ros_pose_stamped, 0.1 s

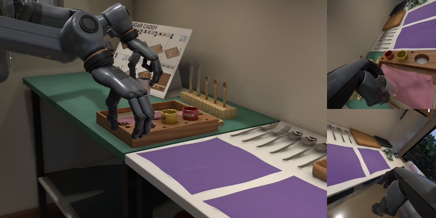R 412 -489 956, 0 -1 -100, 76 -65 1, 55, tips 16 11 124, 27 82 125, 6 83 125, -16 83 121. L 529 12 939, -7 2 -100, -95 32 7, 42, tips 16 -17 123, 26 -74 124, 6 -75 125, -14 -43 57. Base. Camera 294 -1378 1264, 20 94 -29, 98 -21 2
right_pose: {position: {x: 0.4121, y: -0.4891, z: 0.9562}, orientation: {x: 0.908, y: 0.418, z: -0.001, w: 0.003}}
right_gripper: {position: 0.0552}
right_thumb: {thumb_x: 0.0164, thumb_y: 0.0108, thumb_z: 0.1236}
right_index: {index_x: 0.0268, index_y: 0.0825, index_z: 0.1246}
right_middle: {middle_x: 0.0056, middle_y: 0.0826, middle_z: 0.1247}
right_ring: {ring_x: -0.0158, ring_y: 0.0826, ring_z: 0.1214}
left_pose: {position: {x: 0.5287, y: 0.0120, z: 0.9387}, orientation: {x: 0.583, y: -0.811, z: -0.028, w: 0.023}}
left_gripper: {position: 0.0418}
left_thumb: {thumb_x: 0.0160, thumb_y: -0.0165, thumb_z: 0.1235}
left_index: {index_x: 0.0260, index_y: -0.0741, index_z: 0.1242}
left_middle: {middle_x: 0.0056, middle_y: -0.0754, middle_z: 0.1250}
left_ring: {ring_x: -0.0136, ring_y: -0.0431, ring_z: 0.0566}
base: {forward: 0.0000, left: 0.0000, turn_left: 0.000}

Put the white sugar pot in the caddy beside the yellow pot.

right_pose: {position: {x: 0.4120, y: -0.4891, z: 0.9561}, orientation: {x: 0.908, y: 0.418, z: 0.000, w: 0.003}}
right_gripper: {position: 0.0558}
right_thumb: {thumb_x: 0.0163, thumb_y: 0.0109, thumb_z: 0.1236}
right_index: {index_x: 0.0264, index_y: 0.0827, index_z: 0.1245}
right_middle: {middle_x: 0.0056, middle_y: 0.0828, middle_z: 0.1248}
right_ring: {ring_x: -0.0153, ring_y: 0.0828, ring_z: 0.1214}
left_pose: {position: {x: 0.5211, y: -0.0374, z: 0.9379}, orientation: {x: 0.539, y: -0.842, z: -0.020, w: 0.013}}
left_gripper: {position: 0.0272}
left_thumb: {thumb_x: 0.0177, thumb_y: -0.0384, thumb_z: 0.1195}
left_index: {index_x: 0.0251, index_y: -0.0639, index_z: 0.1224}
left_middle: {middle_x: 0.0056, middle_y: -0.0642, middle_z: 0.1223}
left_ring: {ring_x: -0.0135, ring_y: -0.0432, ring_z: 0.0566}
